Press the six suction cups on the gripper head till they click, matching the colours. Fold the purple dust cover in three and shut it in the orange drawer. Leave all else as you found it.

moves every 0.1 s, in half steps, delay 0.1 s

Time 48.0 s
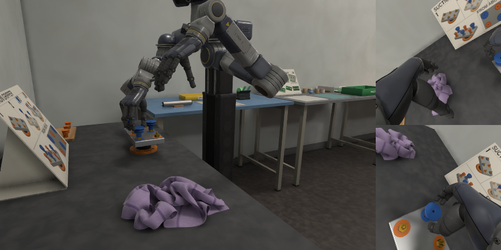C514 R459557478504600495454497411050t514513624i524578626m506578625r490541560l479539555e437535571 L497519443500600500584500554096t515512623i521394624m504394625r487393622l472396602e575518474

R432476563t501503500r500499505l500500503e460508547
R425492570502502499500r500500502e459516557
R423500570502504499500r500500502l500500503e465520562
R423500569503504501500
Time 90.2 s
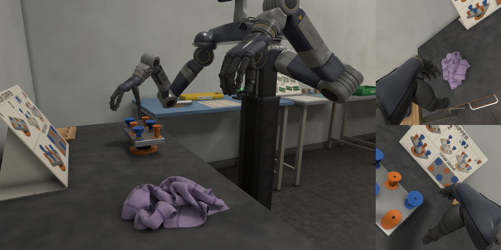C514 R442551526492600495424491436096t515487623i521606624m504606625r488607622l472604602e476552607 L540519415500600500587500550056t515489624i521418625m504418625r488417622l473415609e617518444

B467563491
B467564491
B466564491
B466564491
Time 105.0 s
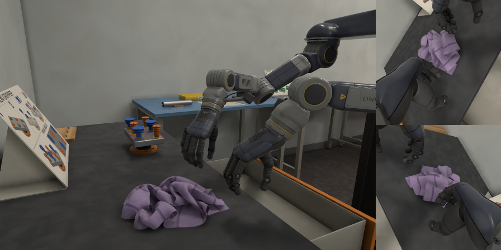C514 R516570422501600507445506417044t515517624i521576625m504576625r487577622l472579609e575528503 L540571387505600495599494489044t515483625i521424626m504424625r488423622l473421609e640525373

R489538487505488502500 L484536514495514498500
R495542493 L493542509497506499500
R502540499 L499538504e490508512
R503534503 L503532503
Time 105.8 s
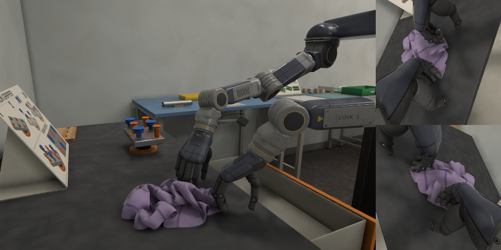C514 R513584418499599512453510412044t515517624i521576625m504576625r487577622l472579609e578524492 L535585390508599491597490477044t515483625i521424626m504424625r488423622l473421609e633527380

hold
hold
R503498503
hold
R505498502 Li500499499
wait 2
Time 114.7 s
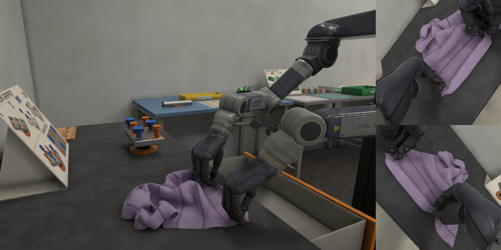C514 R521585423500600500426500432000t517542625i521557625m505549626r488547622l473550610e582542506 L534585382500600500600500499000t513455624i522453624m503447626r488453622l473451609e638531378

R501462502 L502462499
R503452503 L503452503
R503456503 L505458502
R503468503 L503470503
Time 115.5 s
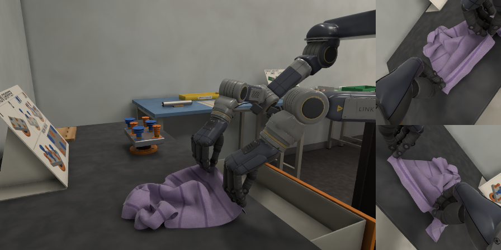C514 R521575423500600501426501433000t517542624i521557625m505550627r488547622l473550610e580539507 L534575381500600500600500500000t512453623i523453625m503448626r488453622l473451609e638528375

hold
hold
hold
L504500501
hold
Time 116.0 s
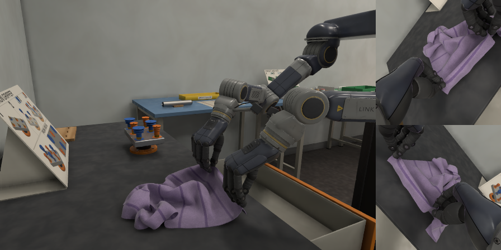C514 R521575423500600501426501433000t517542624i521557625m505550627r488547622l473550610e580539507 L535575381500600500600500500000t512453623i523453625m503448626r488453622l473451609e638528375

hold
hold
R503484503 L503482501
R506466506 L507464502
R515440512497498503500 L519440506500498506500e518486479
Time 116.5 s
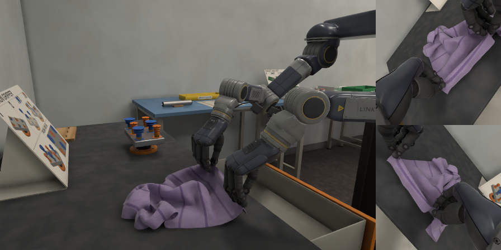C514 R521574423500600501426501433000t517542624i521557625m505550627r488547622l473550610e580539507 L535573381501600500600499500000t512453623i523453625m503448626r488453622l473451609e639528375

R528422518493498509500 L535422513500496511500e533488469
R539412524490498512500 L548412521499494515500e543494467
R546410526490498512500 L552410526500494517500
R544408527489498510500 L552408526500494517500
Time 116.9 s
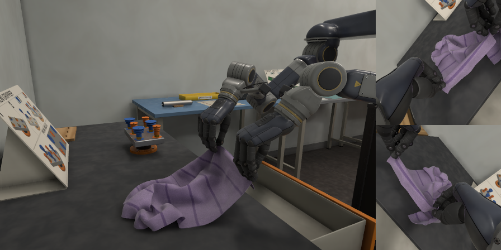C514 R526559426494600495427493432000t517543624i521557625m505550627r488547622l472550610e580540512 L541558384493600499600507502000t513452623i523453625m503448626r488453622l473451609e646526369

R541406524489496510500e490492521 L548408525499494515500
R538404522489498510500e486482514 L545406524500496513500
R535404521491498510500e483476506 L542402521500498513500
R535404519492500507500 L539402520500500513500
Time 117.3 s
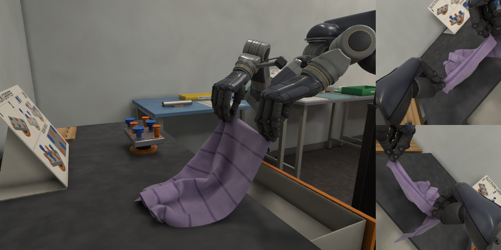C514 R535538431486598486430480432000t517543624i521557625m505550627r488547622l472550610e578539516 L551538389481598498598520506000t513452623i523453625m503448626r488453622l473451609e654524364

R532402518492500507500 L537402520500500511500e505462483
R531400516493500509500 L535400521500500511500e501454485
R531400516493500509500 L535400519498500511500e498454488
R531400516492500507500 L535400519500500511500e495454491
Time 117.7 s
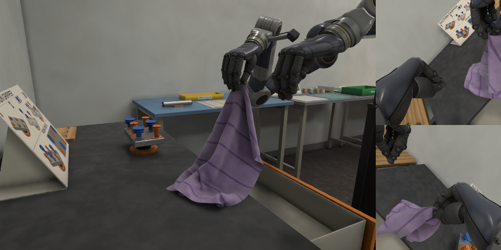C514 R541517434479596480431471433000t517543624i521557625m505550627r488547622l472550610e574532515 L558516393471596498596529507000t513451623i523453625m503449625r488453622l473451609e655516360

R529410515494498506500 L532410518499500509500t502505502i498497501m501501500r500496500l500496500e492456495
R514452510498500501500 L517452511499500503500e491472499
R498502501502500495500 L499502504501502496500t502505502e492494503
R480552492509500490500 L481552494502500487500t502502500i500501500m500501499e493516505
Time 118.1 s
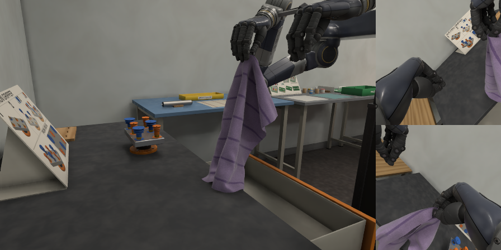C514 R546499437475594476433466434000t517543624i521557625m505550627r488547622l472550610e570522513 L564499396466594497594535507000t513453623i522450626m504448626r488450622l473448609e654507359

R468584488513500489500 L468584488502500482500t502503500i501500500e489532510
R462596484511500490500 L463596486502500482500e490536512
R462594484509500490500 L460594485501500485500t501502500e490534512
R460592483507500491500 L458592483500500489500t501501500m500501500e488536515
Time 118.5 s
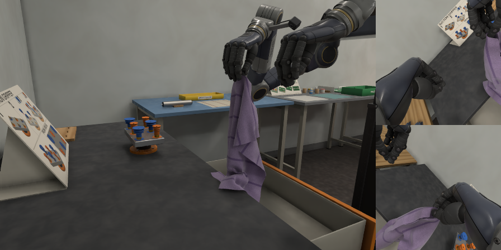C514 R540515434483597484430476432000t517543624i521557625m505550627r488547622l472550610e572528513 L558515394477597499597523507000t513454623i522450626m504448626r488449622l473447609e653513361

R455590482506500494500 L455590482500500494500e485536518
R452588479505500496500 L453588481500500494500t501501500e483532519
R452588479503500497500 L452588479500500494500e480526520
R452590479503500497500 L453588481500500494500m499500500
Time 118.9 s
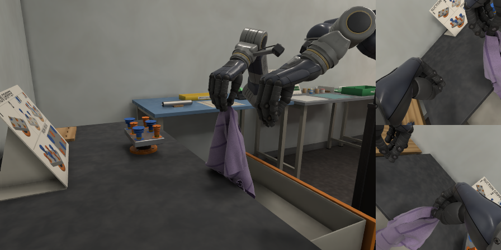C514 R530535430489599489429484431000t517543624i521557625m505550627r488547622l472550610e576535513 L548535389484599499599516507000t513454622i522450626m503449626r488449622l473447609e650520364

R455590480505500496500 L455590480500500494500i501500500
R460592483505500496500 L460594483500500494500t501501499
R467594484503500497500 L465594485499500496500i501499500
R472596489503500497500 L472596489499500496500t500501500e477520525
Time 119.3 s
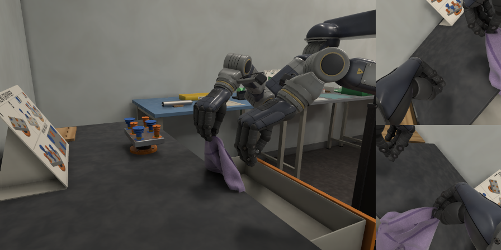C514 R520556425493600493429490430000t517543624i521557625m505550627r488547622l472550610e578537510 L538556385490600500599510506000t513454622i523450625m502449626r488449622l473447609e644525370

R479596490503500497500 L478596493500498494500
R485584493503500497500 L483584495501498496500
R489570493503500497500 L488570496501500496500
R492550496 L492550496m501501499
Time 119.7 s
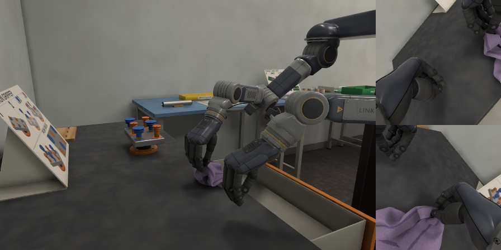C514 R515577423496600497429495430000t517543624i521557625m505550627r488547622l472550610e580539507 L533577382495600500600505507000t513454622i523449625m502448626r488449622l473447609e640530375

R495534498 L496534499
R498518501500502500500 L498516501i499500500
L503504501
R503502503 Li499501500
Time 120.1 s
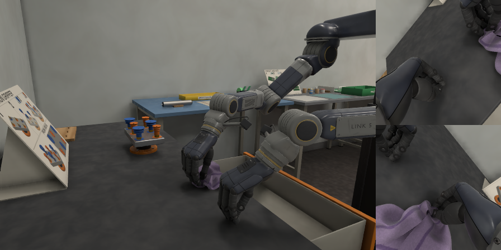C514 R513585422497600497428496430000t517543624i521557625m505550627r488547622l472550610e581539504 L531585382496600500600504507000t513454622i523449626m503448626r488449622l473447609e638532379

Li500501500
L501498502499500498500
hold
hold
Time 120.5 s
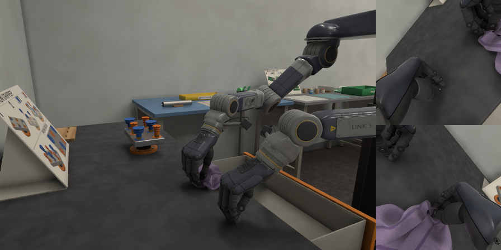C514 R513585422497600497428496430000t517543624i521557625m505550627r488547622l472550610e581539504 L532585382497600500600503507000t513455622i523449626m503448626r488449622l473447609e638532379

R494500502495500504500 L502482499i500501500
R487496498489502510500 L506464498t500504501i500497501m500497500r500497500l499497500
R475494496483504517500e503510514 L521450492500496500500t500515502i501488502m499486502r500492500l499489501e513484478
R470490494480502522500 L539446484499490498500t500526502i500478501m499481501r500480500l499479500e527486469
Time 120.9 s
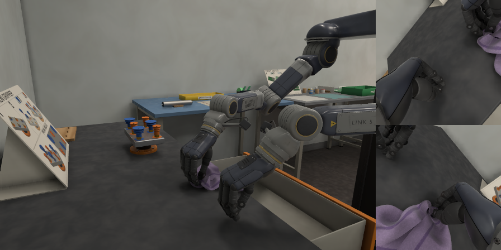C514 R512585422494600494428491431000t517543624i521557625m505550627r488547622l472550610e582540505 L532582381497600500600503507000t513455622i523449626m503448626r488449622l473446609e638531378

R468488495478502523500 L555454476501486497500t500524501i500479501m500481500r500483500l501481500e539494467
R470490494480502522500 L567468473501484496500t501515500i499484499m501488499r500490499l501488499
R473492495483502519500 L563476475501484496500i499493498m501494499r500492500l501494499
R478492497487502516500 L552480479501488496500t501501500i499498498
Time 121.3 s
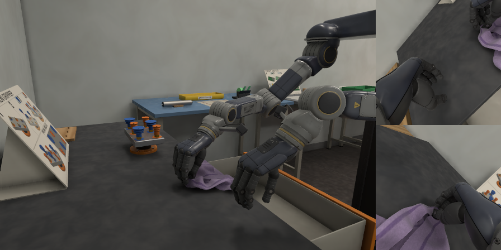C514 R504583419478595479430470435000t517543624i521557625m505550627r488547622l472550610e583543508 L543572376498600499599502516039t513481624i523427628m503427626r488430622l472426610e647530370

R485494499489502510500 L539486484501492496500t501500500
R491496499492500507500t500521491m500491495r499500500 L526488490501494497500i499500499
R496496499t499511495i499497499m499499498r499507501l498506501 L514492497500496500500i499500500
Rt498492499i500508500m499513500r499517501l498517501 L506498500t501499501
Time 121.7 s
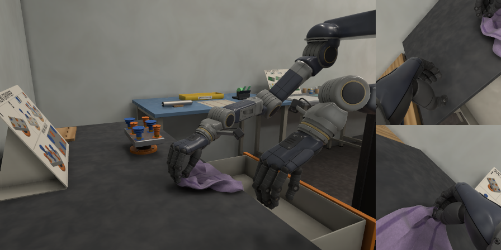C514 R499582418470591472433459439000t517543624i521557625m505550627r488547622l472550610e584544508 L551569373500600500597500524042t514482624i522425626m503425626r488425622l473423609e654531367

Rt498479500i500515501m500525501r500524500l499522500
Rt498475501i500516501m501521499l501520499
Rt499483501i500510501r501511499l502511499
Rm500503498r500505499l501505499
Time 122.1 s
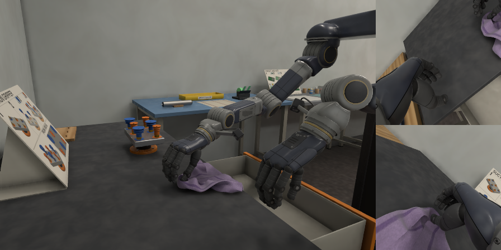C514 R499582418469591472433458439028t515527624i521570625m504570627r487569622l471571610e584544508 L552569372500600500597500525041t515481625i521425626m503425626r488425622l473423609e655531367

hold
Rr500501500
hold
hold
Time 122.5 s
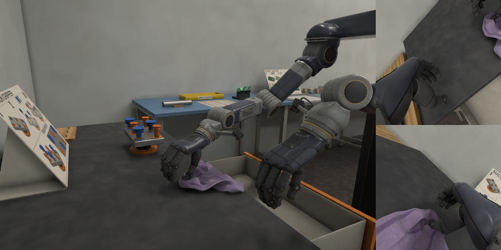C514 R499582418469591472433458439038t515520624i521574626m504573625r487574621l472576609e584544508 L552569372500600500597500524041t515481625i521425626m503425626r488425622l473423609e654531367

hold
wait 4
R503496503500502500500
R505478502503504497500
R510458503506506494500
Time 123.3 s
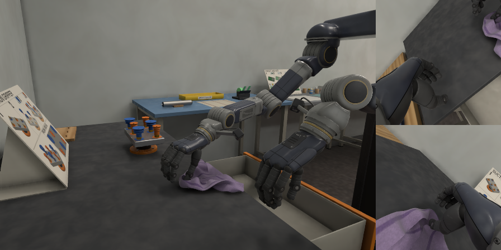C514 R499581418469591472432459439038t515520624i521574626m504573625r488574622l472576609e584544508 L552569372500600500597500524041t515481625i521425626m503425626r488425622l473423609e654531367

R516446509509512488500
R524452519509520484500
R525466521508526482500
R523484522508530482500
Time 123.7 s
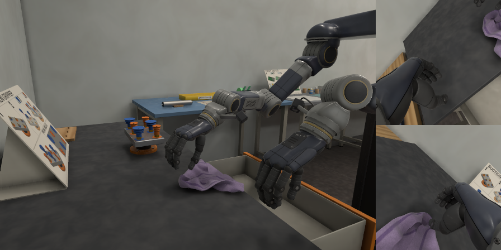C514 R503571421476595481422469446038t515520624i521574626m504573625r488574622l472576609e583543507 L552569372500600500597500524041t515481625i521425626m503425626r488425622l473423609e654531367

R523492523507530485500
R524494525505530485500
R527496526507530485500
R527498526507530485500
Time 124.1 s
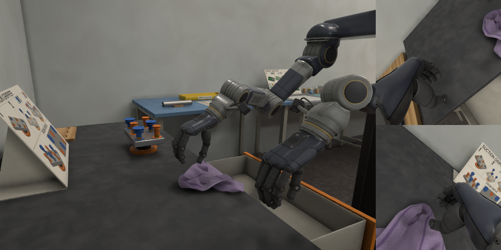C514 R508570426484598490408482464038t515520624i521574626m504573625r488574622l472576609e584543505 L552569372500600500597500524041t515481625i521425626m503425626r488425622l473423609e654531367

R524498525507530485500
R523498523507530485500e493484486
R521498522505526485500
R518498519504520488500
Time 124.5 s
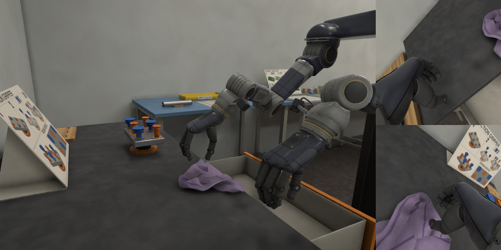C514 R514570432494600498401494485038t515520624i521574626m504573625r488574622l472576609e584542502 L552569372500600500597500524041t515481625i521425626m503425626r488425622l473423609e654531367

R514496514503516490500
R510498511502512495500
hold
hold
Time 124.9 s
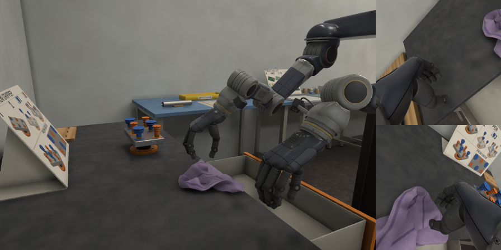C514 R516570434500600500400500496038t515520624i521574626m504573625r488574622l472576609e583540500 L552569372500600500597500524041t515481625i521425626m503425626r488425622l473423609e654531367

hold
R507518502t500501500i500499500r500499500l500499500
R511534502499502498500
R510530503499514498500
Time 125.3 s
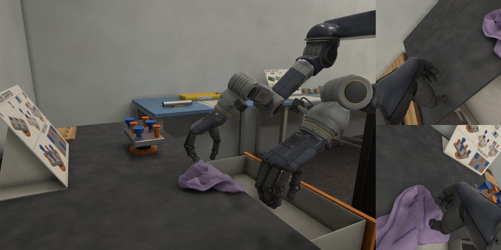C514 R517573434500600500400500496038t515520624i521573626m504573625r488573622l472575609e584541500 L552569372500600500597500524041t515481625i521425626m503425626r488425622l473423609e654531367

R505518502500526500500
R504512501500530500500
R504510501500532500500
R505510502500532500500
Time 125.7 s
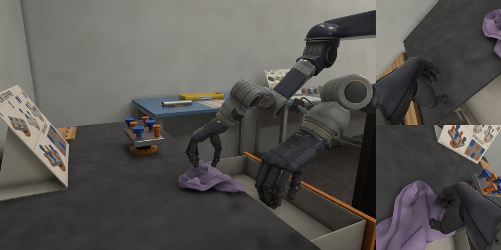C514 R518577434501600500401501515037t515521624i521573626m504573625r488573622l472575609e585541497 L552569372500600500597500524041t515481625i521425626m503425626r488425622l473423609e654531367

R505510502500532500500
R505510502500532500500
R505510502500530500500
R503514503500522500500
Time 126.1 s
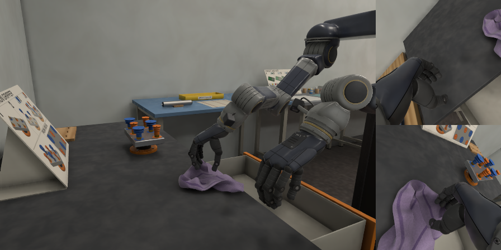C514 R519580434501600500408501539037t515521624i521573626m504573625r488573622l472575609e586538491 L552569372500600500597500524041t515481625i521425626m503425626r488425622l473423609e654531367

R503518503500512500500
R503520503500506500500
R501518504
hold
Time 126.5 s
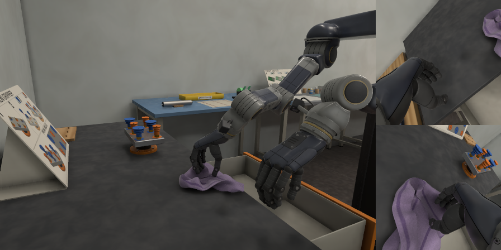C514 R519584434501600500412501547037t515521624i521573626m504573625r488573622l472575609e587536488 L552569372500600500597500524041t515481625i521425626m503425626r488425622l473423609e654531367

hold
hold
R501500504
hold
hold
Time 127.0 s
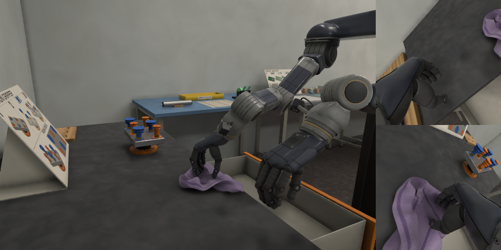C514 R519585434501600500412501547037t515521624i521573626m504573625r488573622l472575609e587536488 L552569372500600500597500524041t515481625i521425626m503425626r488425622l473423609e654531367

R503500501
Rt500505500i500494500m500496501r500495500l500495500
R501500502
R501500504t500505500i500494500m500495500r500495500l500495500
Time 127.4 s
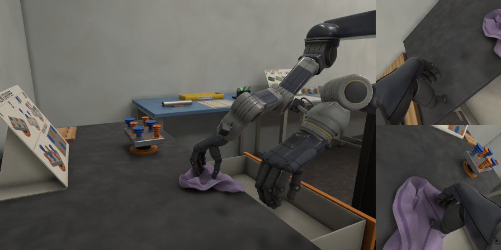C514 R519585434501600500412501547033t515523625i521570626m504571626r488570622l472573609e587536487 L552569372500600500597500524041t515481625i521425626m503425626r488425622l473423609e654531367

Rt500505500i500493500m500494500r500495500l500495500
R501502504t500505500i500494500m500494500r500495500l500495500
Rt500505500i500493500m500495500r500495500l500495500
Rt500505500i500493500m500494500r500495500l500495500
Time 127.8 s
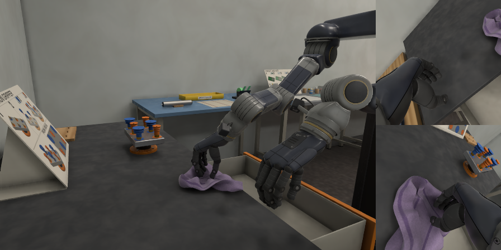C514 R519585434501600500412501547021t515528625i521562626m504564626r488564622l472566609e587536487 L552569372500600500597500524041t515481625i521425626m503425626r488425622l473423609e654531367

R501502504t500505500i500493500m500494500r500495500l500495500
Rt500506500i500493500m500494500r500495500l500495500
Rt500506499i500493499m500494499r500495500l500495500
R501504504t501507499i500493498m500494499r500495500l500495500
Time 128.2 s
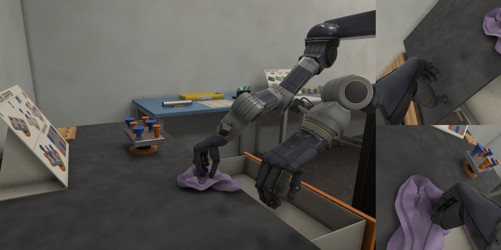C514 R519585434501600499412501547008t514532625i521554626m504558626r488558622l472560609e587536487 L552569372500600500597500524041t515481625i521425626m503425626r488425622l473423609e654531367

Rt501507500i500494499m500494500r500495500l500495500
R501502504i500496499m500495500r500495500l500495500
R501502504t500505500m500495500r500495500l500495500
Rt500508499m500495499r500495500l500495500
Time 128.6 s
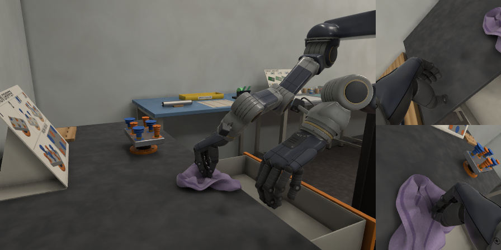C514 R519585434501600499412501547000t515537625i521548625m504551626r488552622l472554609e587536487 L552569372500600500597500524041t515481625i521425626m503425626r488425622l473423609e654531367

Rt500509499m500496500r500495500l500495500
hold
Ri499499500m500499500
Rt502514495i499494498m501496498
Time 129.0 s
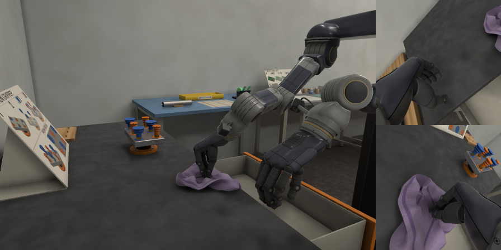C514 R519585434501600499412501547000t514540626i522550625m504548626r487547622l472549609e587536487 L552569372500600500597500524041t515481625i521425626m503425626r488425622l473423609e654531367

R501502504t503522491i498489495m501494496
Rt503525489i499487494m501493496
hold
hold
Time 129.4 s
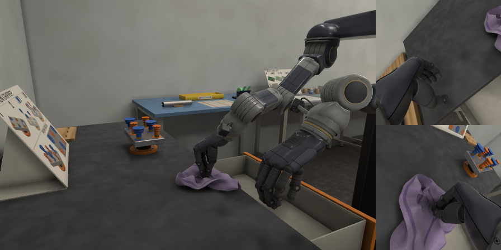C514 R519585434501600500412501547000t515545624i523550625m505547625r488546622l472548609e587536487 L552569372500600500597500524041t515481625i521425626m503425626r488425622l473423609e654531367

R501484504t502520491i495489495
R501470504
R501460502
R503456503i497487495
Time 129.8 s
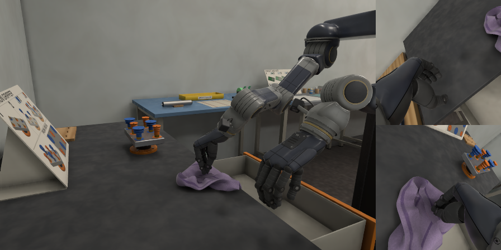C514 R519581434501600500412501547000t514547623i522550625m504548625r488546622l472548609e587536488 L552569372500600500597500524041t515481625i521425626m503425626r488425622l473423609e654531367

R503460503
R501472504
Rt501496501i499500500m500503500r500504500l500504500
hold
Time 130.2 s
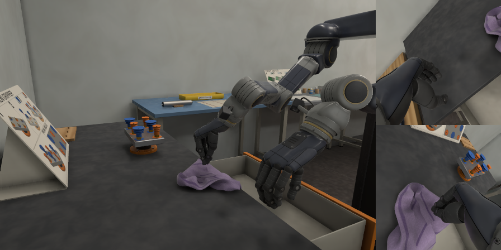C514 R519574434501600499412501547000t514547623i522550626m504548625r488547622l472549609e586534488 L552569372500600500597500524041t515481625i521425626m503425626r488425622l473423609e654531367

Rl500504500
Rt501501499i499498499m499501500
Rt501500499i500498499
hold
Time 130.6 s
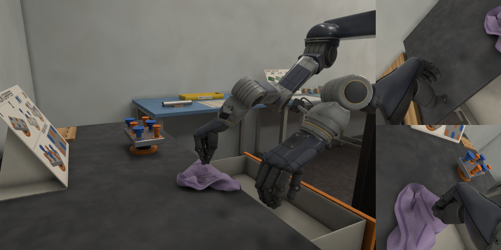C514 R519574434501600500412501547000t514545623i522552626m504550625r488550622l472553609e586534488 L552569372500600500597500524041t515481625i521425626m503425626r488425622l473423609e654531367

Rt501501499
hold
Rt501500500i500499500m499502501r500501500l500501500
Rt500491501i501507501m499510501r499509501l499508501
Rt500478502i501519502m499518502r499521501l499517501
Rt500472501i500523500m499521501r500524500l500520500
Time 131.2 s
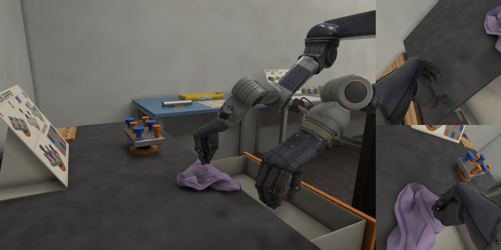C514 R519574434501600500412501547000t514541623i523554626m503555626r487555622l472557610e586534488 L552569372500600500597500524041t515481625i521425626m503425626r488425622l473423609e654531367

Rt500479500m501519500r501516499
Ri499510498m501511499r501508499l501509499
Rt501497500i499504499l500505499
hold
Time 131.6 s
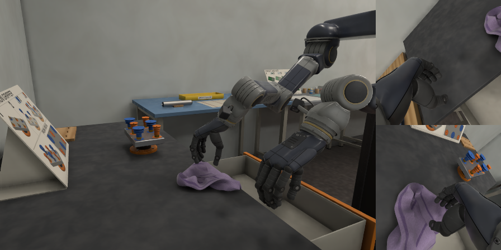C514 R519574434501600500412501547043t514517624i522575626m503576626r488575622l472576609e586534488 L552569372500600500597500524041t515481625i521425626m503425626r488425622l473423609e654531367

Rl500502500
Rm501500500
Rt501501501i499499500
Rt501501500
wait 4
R501502504
R496514506500496500500
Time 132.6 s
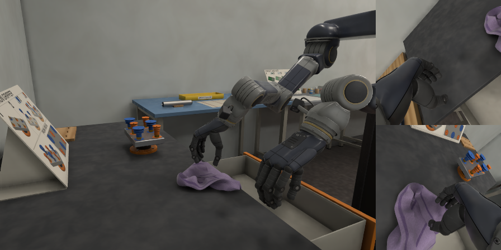C514 R519574434501600500412501547043t515518624i521575626m504576626r488576622l472578609e586534488 L552569372500600500597500524041t515481625i521425626m503425626r488425622l473423609e654531367

R492524507500492500500
R494526506501482502500
R496522506501476502500
R498522505501480502500
